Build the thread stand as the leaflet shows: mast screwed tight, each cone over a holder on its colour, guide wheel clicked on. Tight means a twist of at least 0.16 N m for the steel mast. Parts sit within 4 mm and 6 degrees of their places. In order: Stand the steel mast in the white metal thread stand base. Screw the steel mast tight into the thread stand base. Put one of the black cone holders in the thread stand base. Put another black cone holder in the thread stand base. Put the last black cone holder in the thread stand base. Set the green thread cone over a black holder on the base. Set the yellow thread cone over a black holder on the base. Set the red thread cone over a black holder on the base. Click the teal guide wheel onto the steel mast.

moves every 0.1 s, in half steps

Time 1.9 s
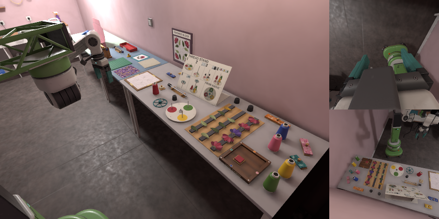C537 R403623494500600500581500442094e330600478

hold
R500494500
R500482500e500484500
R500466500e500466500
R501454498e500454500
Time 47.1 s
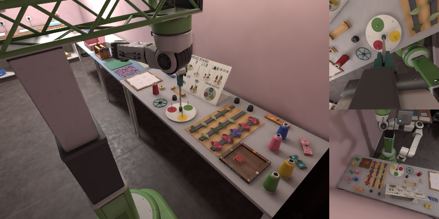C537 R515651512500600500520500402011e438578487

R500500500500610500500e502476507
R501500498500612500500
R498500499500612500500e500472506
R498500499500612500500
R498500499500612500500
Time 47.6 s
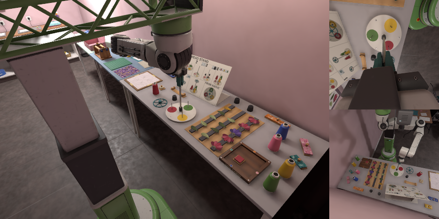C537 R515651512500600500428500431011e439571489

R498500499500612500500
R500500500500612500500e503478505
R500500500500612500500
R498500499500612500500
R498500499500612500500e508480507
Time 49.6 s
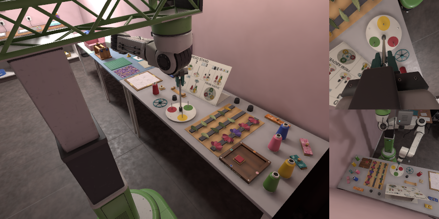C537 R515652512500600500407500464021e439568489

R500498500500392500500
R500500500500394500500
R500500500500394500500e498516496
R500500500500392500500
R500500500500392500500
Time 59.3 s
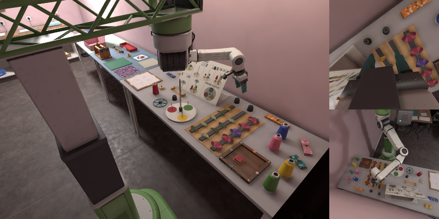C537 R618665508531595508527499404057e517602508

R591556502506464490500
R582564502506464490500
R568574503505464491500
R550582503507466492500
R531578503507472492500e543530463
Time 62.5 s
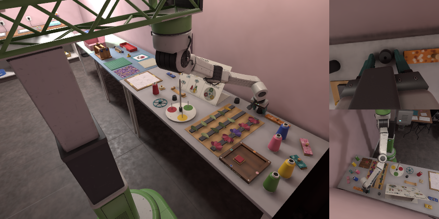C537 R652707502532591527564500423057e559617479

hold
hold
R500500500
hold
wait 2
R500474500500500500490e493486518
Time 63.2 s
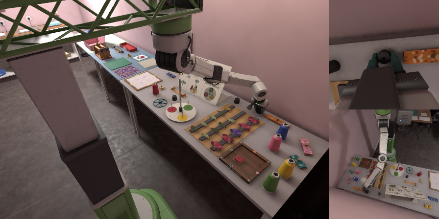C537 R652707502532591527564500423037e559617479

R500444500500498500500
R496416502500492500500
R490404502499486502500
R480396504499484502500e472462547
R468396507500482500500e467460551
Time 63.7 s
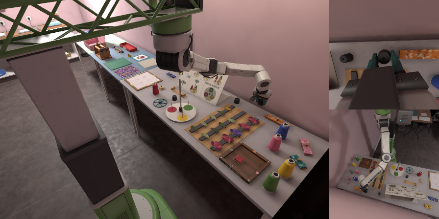C537 R650686503530591529570500429037e553610490

R448404511502482501500
R432416515502482501500
R413434518499482502500
R402452519499480502500
R395470521499480502500e412496535
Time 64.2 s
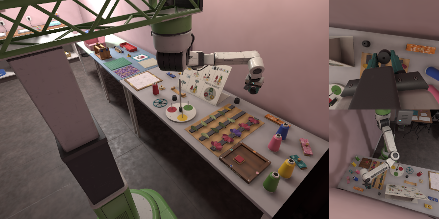C537 R631666507525591534581500441037e535605502

R390482521500482500500e407500528
R388492520500482500500e404506520
R386498516499480502500e405510513
R387500511499480502500e404510507
R387500508499482502500e402510500
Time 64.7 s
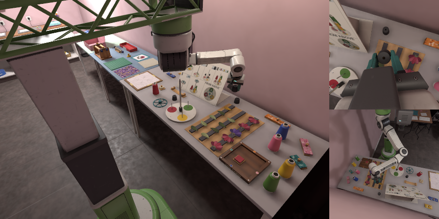C537 R602664511519591538590499456037e510606507

R385502504499482502500e402508495
R385502499500480500500e403506490
R387500493502480501500
R389498488500482503500
R387500484499482502500
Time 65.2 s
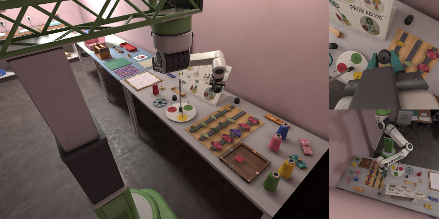C537 R576664510513590541595500469037e484608504

R388500480500482500500e401498468
R390500474500480500500e405494463
R390502471499480502500e407492457
R390506468499482502500e406492450
R393510468499482502500e406490443
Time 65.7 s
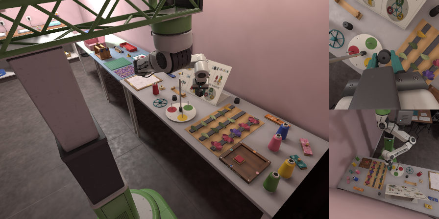C537 R544664503506591542599500487037e459607493

R396518468500482500500e410488436
R400530466500482500500e417488431
R411550471500482500500
R426566479499482502500
R454570486499486502500
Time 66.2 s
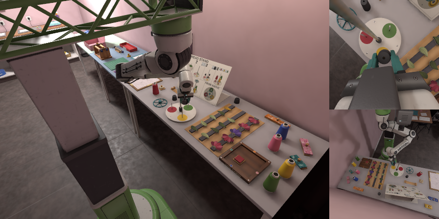C537 R521673496500591543600500502037e438605475

R478562492500490500500
R493544496
R498526499
R500512500
hold
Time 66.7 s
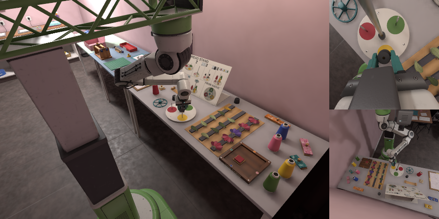C537 R516685495497591542600500508037e438610471

hold
hold
hold
R500516500
R500534500
R501550498
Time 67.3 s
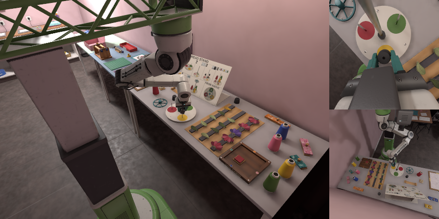C537 R516690495497591542600500508037e438611471

R501558498
R500558500e514518499
R500548500e514516499
R500534500
R501520498
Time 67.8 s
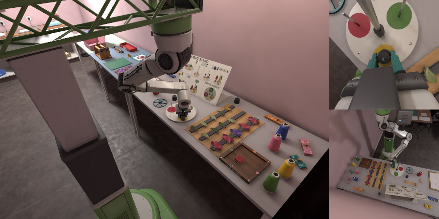C537 R516703495497591542600500508037e441616469

R500508497
hold
R500500500
hold
hold
R500500500500500500520
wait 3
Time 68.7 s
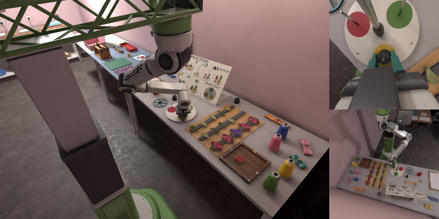C537 R517703495497591542600500508037e442617469

hold
hold
hold
hold
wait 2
R500474500
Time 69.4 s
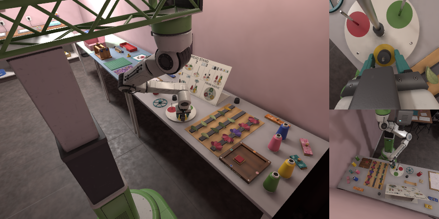C537 R517703495497591542600500508057e442617469

R497448500
R485430508497504500500
R469430518496510502500
R443446533494514500500
R422468544494514500500
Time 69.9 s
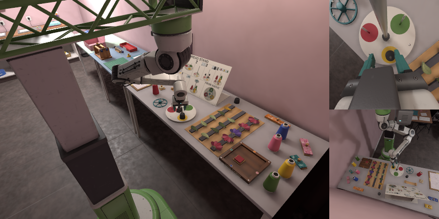C537 R512689497498591540600500503057e434603471

R410484555496514499500e454396492
R409494556493514499500e464396498
R415498562493514499500e482408508
R425498572494514500500e499418523
R448498585494514500500e520430547
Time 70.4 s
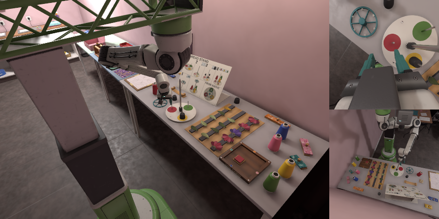C537 R490686512503594535600500490057e426578472

R477498597494514500500e531458553
R512498600494514500500e536496550
R536498597494516500500e539522547
R555500590494516500500e548530552
R564502585496514502500e560526559
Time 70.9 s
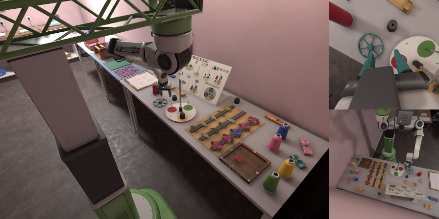C537 R491686540507595529597500476057e436576486

R567508582496514502500e568524562
R562518575496514502500
R545530555496510502500
R527536533497506500500
R511532515500504500500
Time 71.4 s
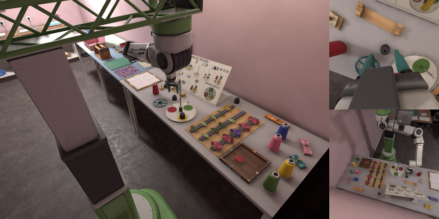C537 R504691556509597524594500466057e452585497

R503522505
R500512500
hold
hold
hold
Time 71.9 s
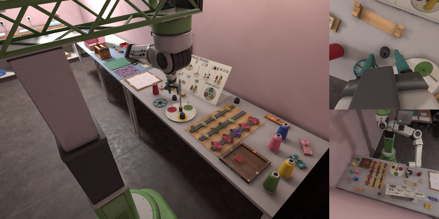C537 R505695557509597524594500465057e453588498

R498522499
R498546499
R500554497e518536500
R501544498
R500530500
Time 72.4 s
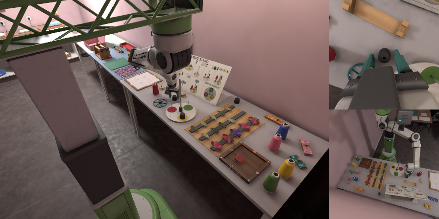C537 R505706557509597524594500465057e456594497

R498518499
R500506500
R500502500
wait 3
R500500500500500500474
hold
hold
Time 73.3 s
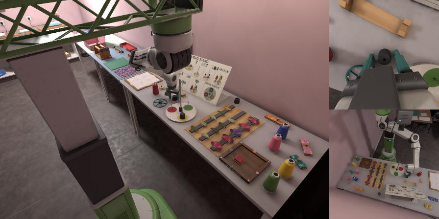C537 R505707557509597524594500465057e457597497

R501500498
hold
hold
R500500500
hold
hold
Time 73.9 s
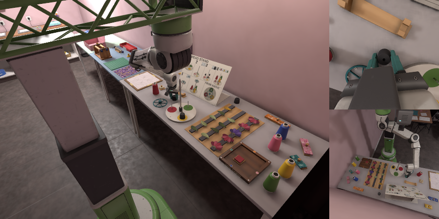C537 R505707557509597524594500465038e457597497

R500476500
R498450499500502500490
R493436496500514500500
R489438491500526500500e465454491
R476446479500534500500e456458481
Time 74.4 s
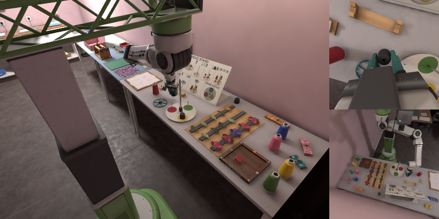C537 R504695555512596524589501454037e451588496

R462454467498536499500
R453464460498536499500
R452470458500536500500
R457474449500536500500
R465474443500536500500e454476455
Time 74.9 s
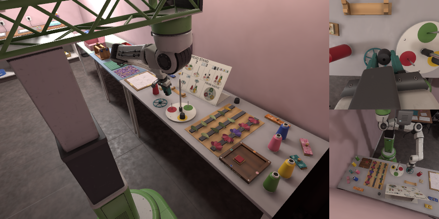C537 R493687545518597519571500430037e437582485

R483474437500536500500
R501474435500536500500
R518476433498536499500
R529478435497536500500
R535488438499536502500e495486496
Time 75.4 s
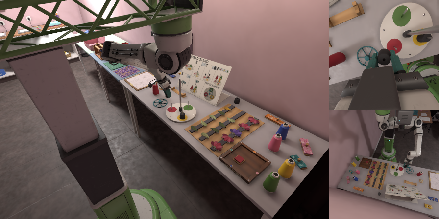C537 R495680527523597511541500409037e429576477

R534500442500534500500e500488503
R524516457500526500500
R514530478498516499500
R506530490498508499500e503532497
R501520498e499530492
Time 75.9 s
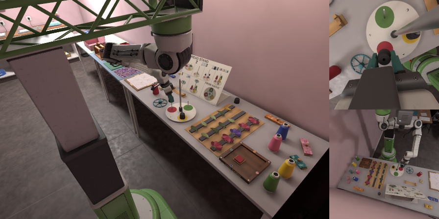C537 R499685519525597506525499403037e430578478

R500510500
hold
hold
hold
R500516500
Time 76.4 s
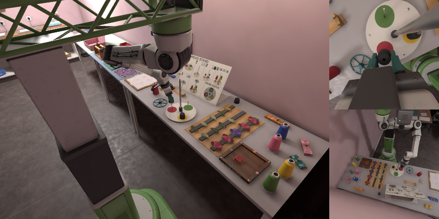C537 R499686519525597506525500403037e430581477

R500534500
R500552500e508546497
R500558500e506562484
R500556500502500501500e507562482
R498548499e511544491
